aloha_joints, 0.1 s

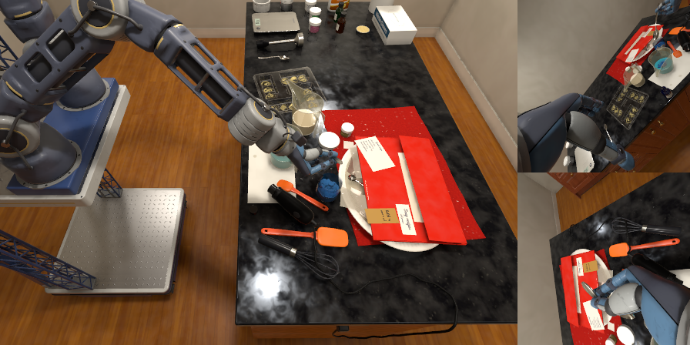R joints -22 53 -45 86 -75 -26 -115, 929 -190 234, 95 27 -13, 1 -44 -90, 0, tips 13 33 104, 20 42 106, 6 44 104, -8 37 47. L joints 5 -4 -22 116 25 37 -43, 592 276 385, 0 0 -100, -100 0 0, 81, tips 13 10 103, 18 -89 104, 3 -89 105, -11 -90 102. Torso joints 667. Camera 757 -575 760, 0 55 -84, 100 -1 0
[0.087, -0.073, -0.385, 2.021, 0.431, 0.647, -0.754, 1.00, 0.013, 0.010, 0.103, 0.018, -0.089, 0.104, 0.003, -0.089, 0.105, -0.011, -0.090, 0.102, -0.387, 0.926, -0.785, 1.504, -1.314, -0.447, -1.999, 0.00, 0.013, 0.033, 0.104, 0.020, 0.042, 0.106, 0.006, 0.044, 0.104, -0.008, 0.037, 0.047, 0.667]

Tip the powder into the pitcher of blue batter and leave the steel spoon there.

[0.088, -0.073, -0.385, 2.021, 0.430, 0.647, -0.754, 1.00, 0.013, 0.010, 0.103, 0.018, -0.089, 0.104, 0.003, -0.089, 0.105, -0.011, -0.090, 0.102, -0.314, 1.028, -0.781, 1.362, -1.335, -0.435, -1.975, 0.01, 0.016, 0.045, 0.100, 0.019, 0.042, 0.104, 0.004, 0.038, 0.100, -0.008, 0.037, 0.047, 0.667]
